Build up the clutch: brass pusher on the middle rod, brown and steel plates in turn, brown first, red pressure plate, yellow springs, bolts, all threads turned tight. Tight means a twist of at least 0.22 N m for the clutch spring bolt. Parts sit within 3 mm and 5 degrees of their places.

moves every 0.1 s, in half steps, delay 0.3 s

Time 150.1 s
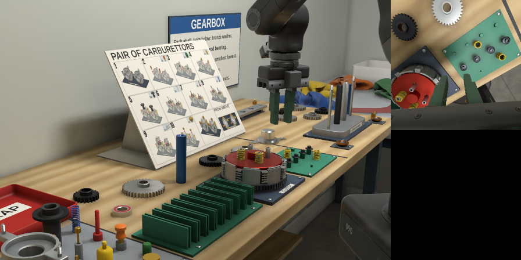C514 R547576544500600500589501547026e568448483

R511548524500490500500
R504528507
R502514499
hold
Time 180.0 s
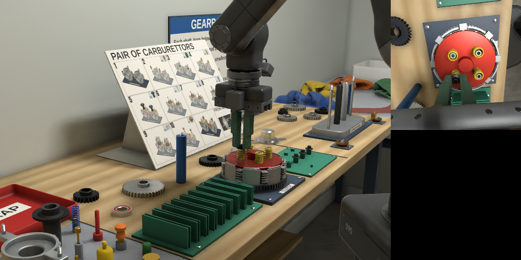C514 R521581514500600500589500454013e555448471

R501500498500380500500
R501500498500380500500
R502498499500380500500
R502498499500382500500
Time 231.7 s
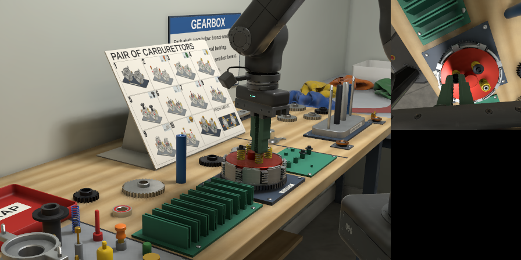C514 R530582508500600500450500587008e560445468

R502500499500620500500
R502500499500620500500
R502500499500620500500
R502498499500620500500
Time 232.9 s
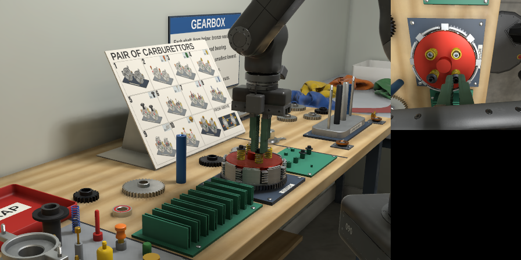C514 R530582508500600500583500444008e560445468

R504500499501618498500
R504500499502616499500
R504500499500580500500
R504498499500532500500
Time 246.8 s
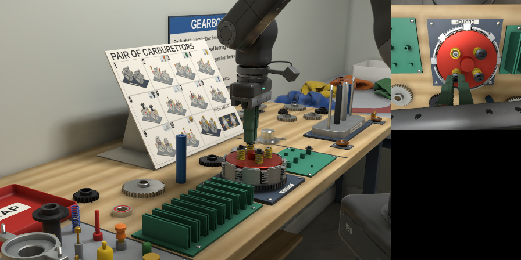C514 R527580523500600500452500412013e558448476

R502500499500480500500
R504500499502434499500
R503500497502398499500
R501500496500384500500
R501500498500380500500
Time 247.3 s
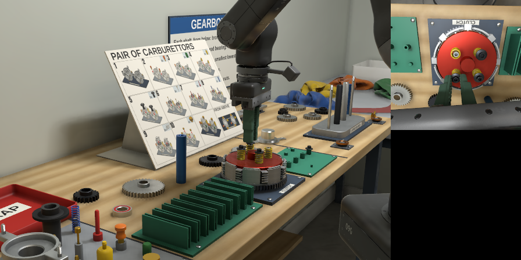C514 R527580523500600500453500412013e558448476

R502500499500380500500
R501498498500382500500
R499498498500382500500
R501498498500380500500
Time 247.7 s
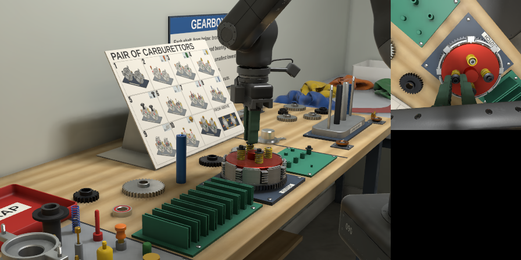C514 R527581522500600500537500407013e558448476

R501500498500380500500
R501500498500380500500
R499498498500380500500
R502498499500380500500
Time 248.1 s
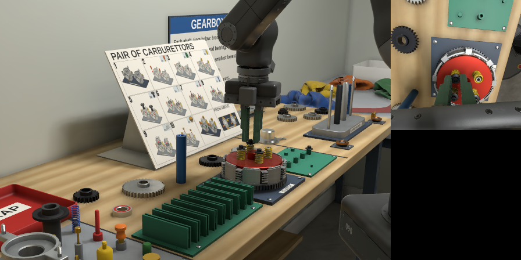C514 R527581522500600500596500471013e558448475

R502498499500382500500
R501500498500382500500
R499500498500380500500
R501498498500380500500
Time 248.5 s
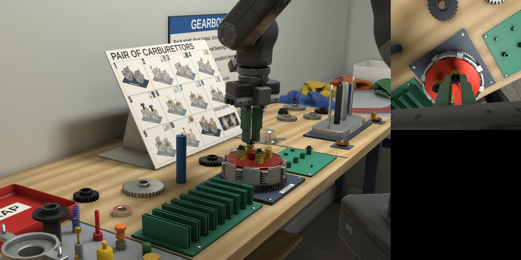C514 R527581522500600500582500557013e558448476

R501498498500380500500
R501498498502380499500
R499500498502380499500
R501498498500382500500
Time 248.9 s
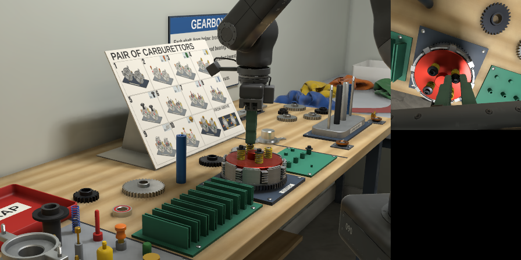C514 R527581523500600500507500600013e558448476

R502498499500382500500
R502498499500400500486
R501500498500444500500
hold
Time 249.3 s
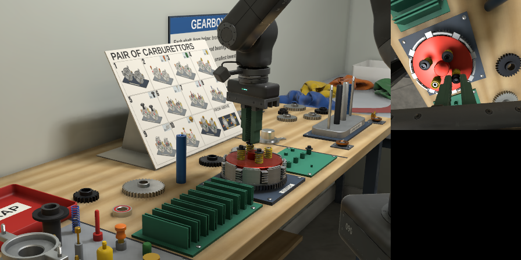C514 R527581522500600500427500568013e558448476

hold
hold
hold
R501498498500518500500
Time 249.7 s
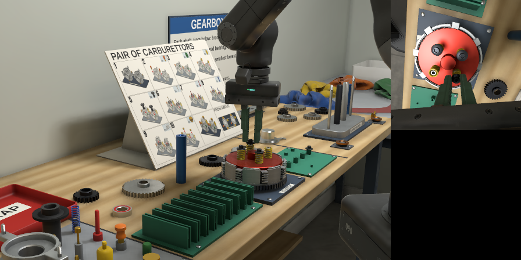C514 R527581523500600500404500527009e558448476

R501498498500564500500
R501498498500604500500
R501498498500618500500
R501498498500618500500
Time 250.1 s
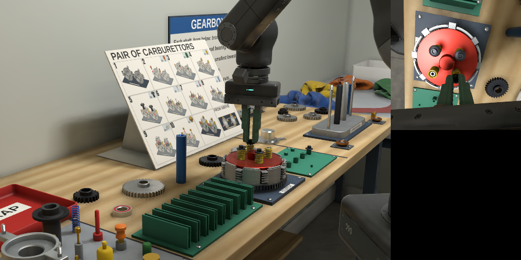C514 R527581523500600500408500538008e558448476

R501498498500620500500
R501498498500620500500
R501498498500620500500
R501498498500620500500
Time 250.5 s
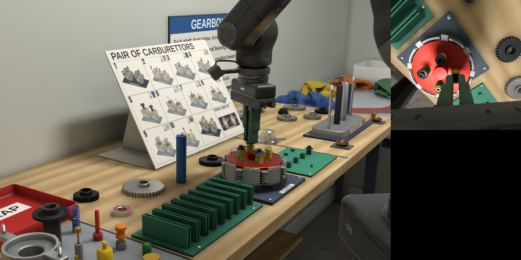C514 R527581523500600500470500595008e558448476

R501498498500618500500
R501498498500618500500
R502498499500620500500
R502498499500620500500
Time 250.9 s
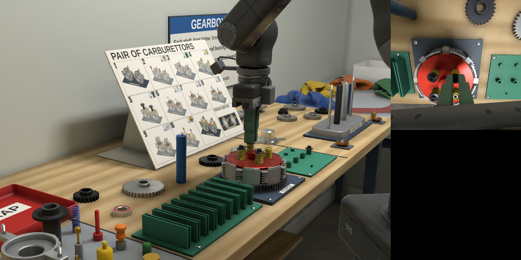C514 R527581522500600500556500583008e558448476

R502498499500620500500
R502498499500620500500
R502498499502620499500
R502498499502620499500
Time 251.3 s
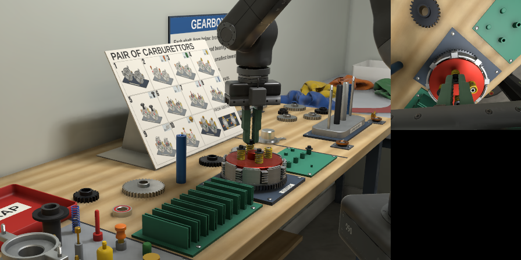C514 R527581522500600500600500508008e558448476

R504498499500618500500
R504498499500618500500
R504498499500620500500
R504498499502620499500
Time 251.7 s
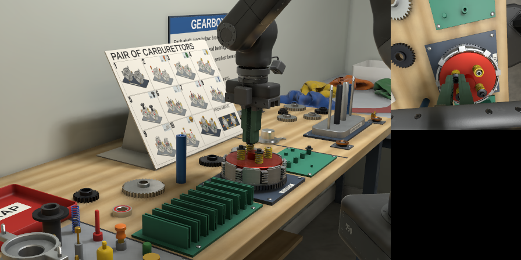C514 R527581522500600500568500427008e557448476

R503498497502620499500
R503498497500600500500
R503498497500554500500
R503498497499518498500
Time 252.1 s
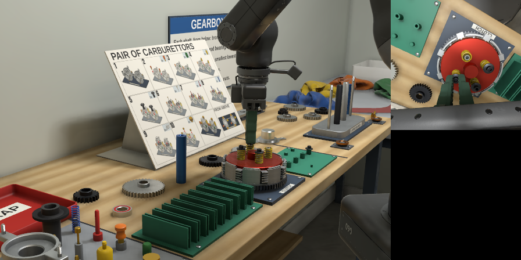C514 R527581522500600500486500401008e558448476

hold
hold
R503498497500498500510
R503498497500498500505
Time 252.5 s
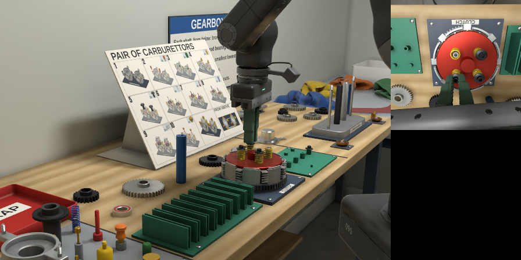C514 R527581523500600500451500413008e558448476

hold
hold
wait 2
R500500500500480500500
R500500500500436500500
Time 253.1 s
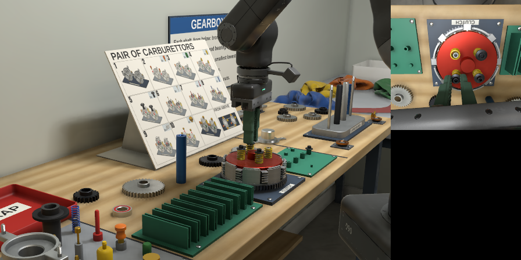C514 R527581522500600500452500413014e558448476

R501498498500398500500
R501498498500382500500
R501498498500380500500
R501500498500380500500
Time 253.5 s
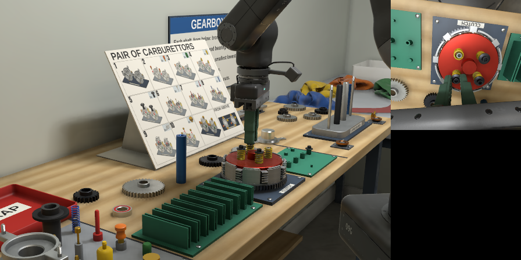C514 R527581523500600500472500404013e557448476

R501500498500380500500
R501498498500380500500
R501498498500382500500
R501498498500382500500
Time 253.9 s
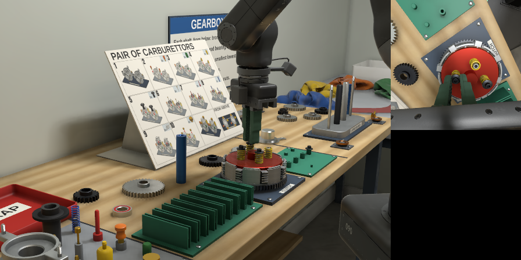C514 R527581522500600500557500418013e558448476

R499500498500380500500
R500500500500380500500
R502498499500380500500
R501498498500380500500
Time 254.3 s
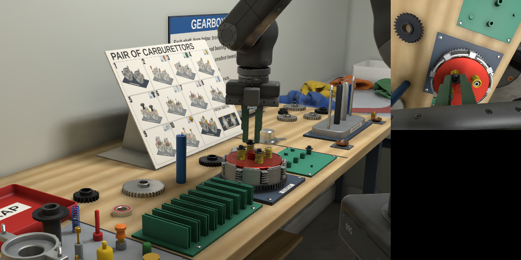C514 R527581522500600500600500493013e558448476

R501498498500382500500
R501498498500382500500
R501498498500380500500
R499500498500380500500
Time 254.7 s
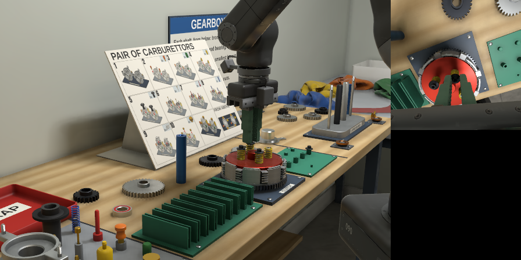C514 R527581523500600500568500574013e558448476

R499500498500380500500
R501498498500380500500
R501498498500380500500
R501500498500382500500
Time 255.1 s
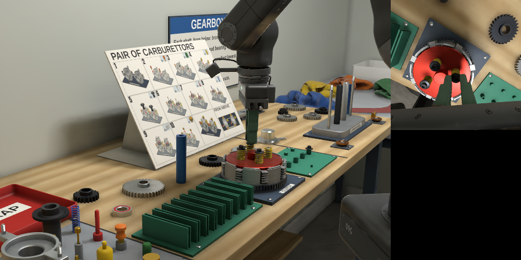C514 R527581522500600500485500599013e558448476

R501500498500400500486
R502498499501444502500
hold
hold
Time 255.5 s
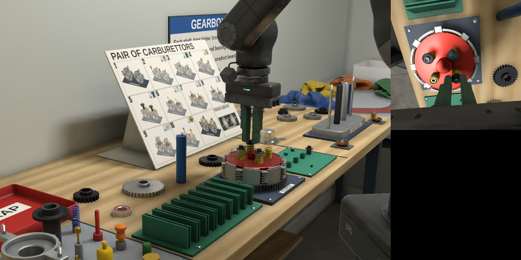C514 R527581522500600500413501550013e557448476

R501498498502520499500
R501498498502566499500
R501498498500604500500
R503498497500618500500
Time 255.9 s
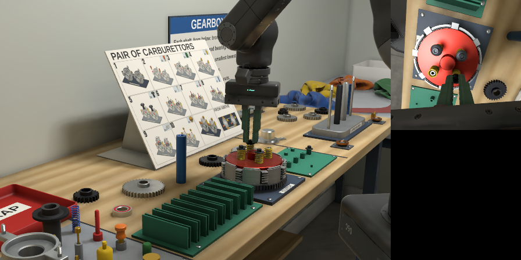C514 R527581522500600500404500527009e558448476

R503498497500618500500
R503498497500618500500
R503498497500620500500
R503498497500620500500
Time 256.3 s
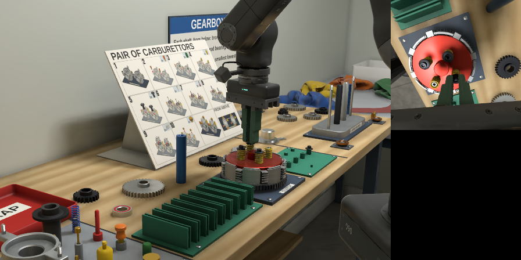C514 R527581522500600500441500580009e558448476

R503498497498620501500
R501498498498620501500
R501498498500620500500
R501498498500620500500
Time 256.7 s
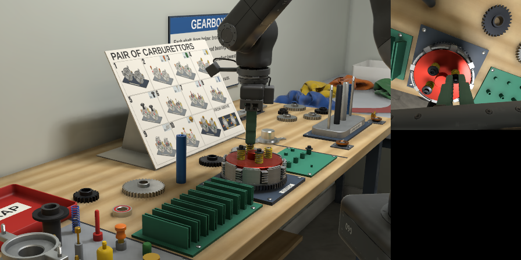C514 R527581522500600501525499597009e558448475

R501498498500620500500
R501498498500618500500
R501498498500618500500
R501498498500620500500
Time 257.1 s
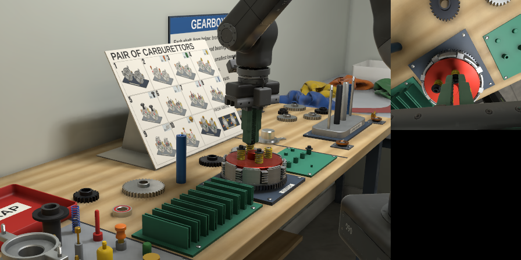C514 R527581522500600500592500540009e557448476

R504498499500620500500
R504498499501620502500
R503498497500620500500
R501498498500620500500
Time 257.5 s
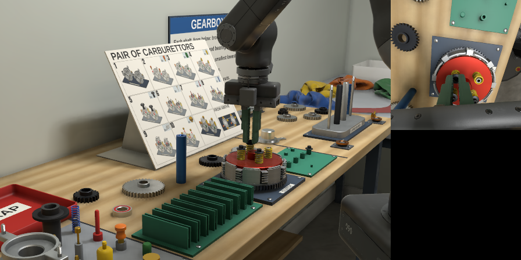C514 R527581522501600500589500454009e557448476

R501498498500620500500
R501498498500618500500
R501498498500600500500
R501498498500556500500
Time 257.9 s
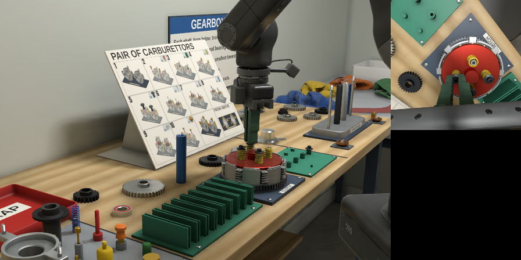C514 R527581522500600500519500402009e557448476

hold
hold
R501498498500500500510
R501498498500500500505
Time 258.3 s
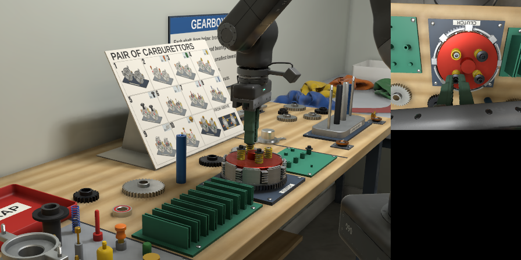C514 R527581522500600500453500412008e557448476

hold
hold
hold
hold
R502500499500496500500
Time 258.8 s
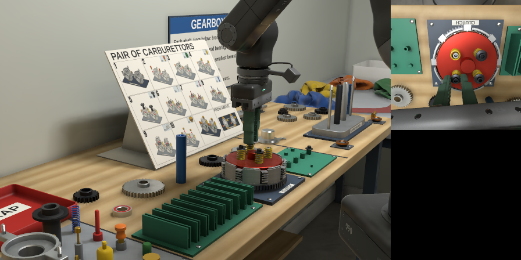C514 R527581522500600500452500412018e558448476

R502500499500460500500
R501498498500412500500
R501498498500388500500
R501498498500382500500
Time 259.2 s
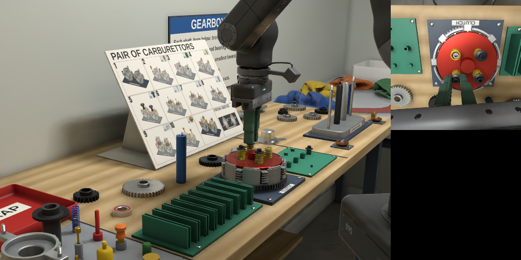C514 R527581522500600500453500412013e557448476

R499500498500380500500
R499500498500380500500
R501498498500380500500
R501498498500380500500
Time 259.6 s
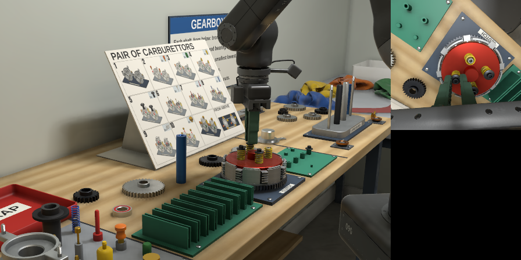C514 R527581522500600500526500403013e557448476

R501498498500382500500
R502500499500382500500
R502500499500380500500
R501498498500380500500
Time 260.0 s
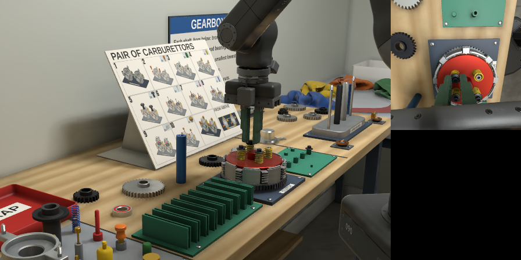C514 R527581522501600500592500461013e557448476

R501498498500380500500
R501498498500380500500
R499500498500382500500
R499498498500382500500
